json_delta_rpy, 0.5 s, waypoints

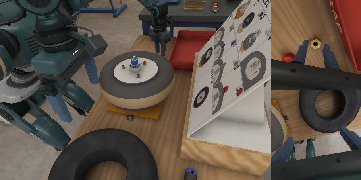R 457 -297 266, 1 -1 -100, 0 -100 1, 110. L 500 299 32, 0 -1 -100, 77 -64 1, 35. Base. Camera 685 -541 529, -29 70 -65, 95 30 -10

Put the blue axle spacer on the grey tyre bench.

{"right": {"position": {"x": -0.2, "y": 0.0, "z": 0.1}}, "left": {"position": {"x": -2.8, "y": -27.9, "z": 114.1}, "rotation": {"roll": 0.2, "pitch": 0.2, "yaw": -11.6}, "grip": 0.40}, "base": {"forward": -0.2, "left": 0.1, "turn_left": 0.0}}
